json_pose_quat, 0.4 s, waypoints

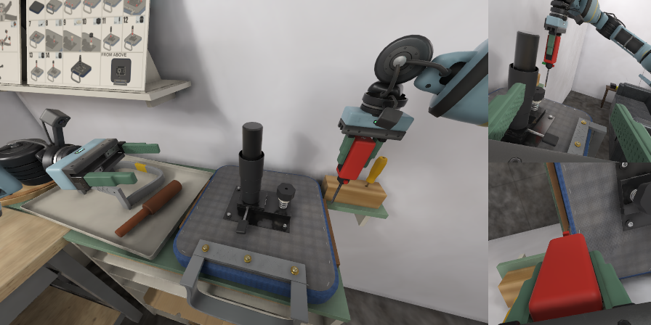R 517 -269 260, 1 3 -100, 24 97 3, 42. L 449 200 303, 2 -100 -1, -100 -2 0, 90. Base. Head 0 35. Camera 185 0 485, 82 0 -57, 0 -100 0
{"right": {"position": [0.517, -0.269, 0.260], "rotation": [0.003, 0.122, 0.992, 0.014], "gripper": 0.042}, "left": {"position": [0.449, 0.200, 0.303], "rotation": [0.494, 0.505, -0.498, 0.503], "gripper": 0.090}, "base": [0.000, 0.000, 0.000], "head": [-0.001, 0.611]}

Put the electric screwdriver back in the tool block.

{"right": {"position": [0.644, -0.370, 0.249], "rotation": [0.010, 0.122, 0.992, 0.010], "gripper": 0.032}}
